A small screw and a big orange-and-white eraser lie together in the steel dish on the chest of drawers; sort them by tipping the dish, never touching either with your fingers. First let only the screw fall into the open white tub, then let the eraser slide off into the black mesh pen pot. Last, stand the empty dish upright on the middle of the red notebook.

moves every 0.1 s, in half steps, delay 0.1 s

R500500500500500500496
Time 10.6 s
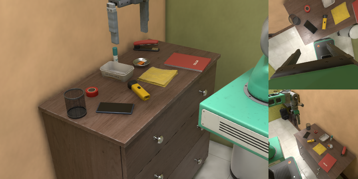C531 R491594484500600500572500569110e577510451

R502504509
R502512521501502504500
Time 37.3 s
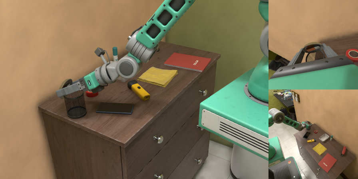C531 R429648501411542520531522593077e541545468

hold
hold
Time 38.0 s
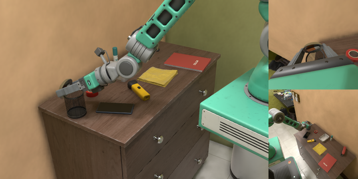C531 R429648501411542520531522593077e541545468

hold
R505522497498500493500
R505520497
R505520497498500491500
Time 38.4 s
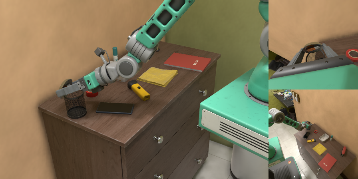C531 R429648501411542520531522592077e541545468

hold
R505520497498500493500
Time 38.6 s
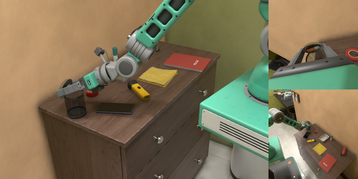C531 R429648501412543520531522592077e541545468

hold
R505520497498500493500
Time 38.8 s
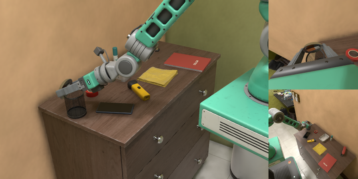C531 R429648501412544520532522592077e541545468

hold
R504520499498500493500
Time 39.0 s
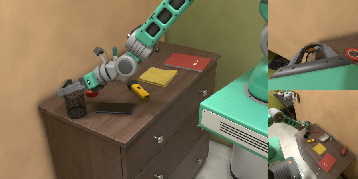C531 R429648501412544520532522592077e541544468

hold
R505520497498500493500
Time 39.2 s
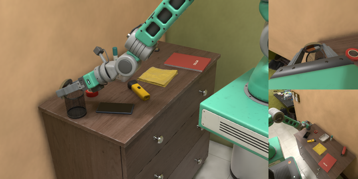C531 R429648501413544520532522592077e541544468

hold
hold
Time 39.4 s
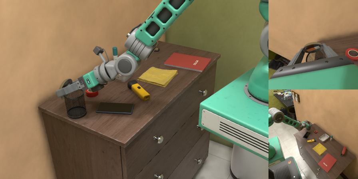C531 R429648501413545519532522592077e541544468

R498502501
hold
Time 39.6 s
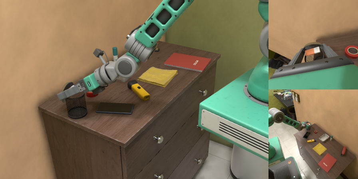C531 R430651500414548519533522592077e541545468

hold
hold
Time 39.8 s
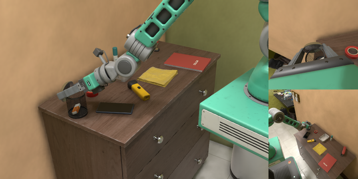C531 R430651500414548519533522592077e541544468

hold
hold
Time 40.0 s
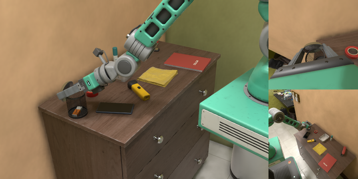C531 R430650500414548519533522592077e541544468

R498488501
R496472501
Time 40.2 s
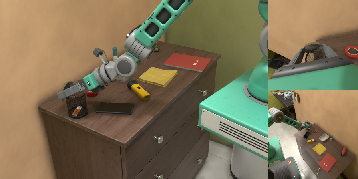C531 R429650500414548519533522592077e541544468

R491448504
R493428509499498498500
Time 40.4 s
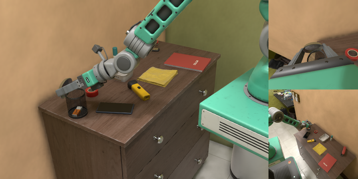C531 R429646501414547519533522592077e542543467

R516424525499490487500
R546432544499480475500
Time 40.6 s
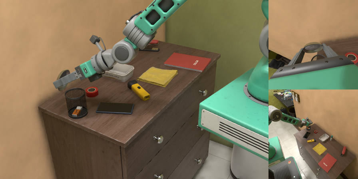C531 R428637502415549518532522592077e545538467

R576460561500472465500
R599490567501466459500
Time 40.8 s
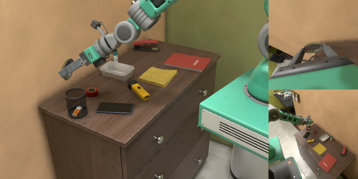C531 R435631508419558511526519595077e551532468

R609502572502464455500
R612502575505466454500
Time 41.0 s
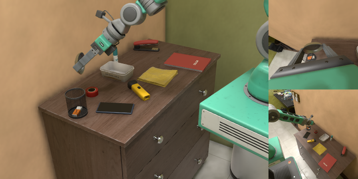C531 R443630513426567504519515597077e556529473

R613504578507466452500
R615506578509466453500
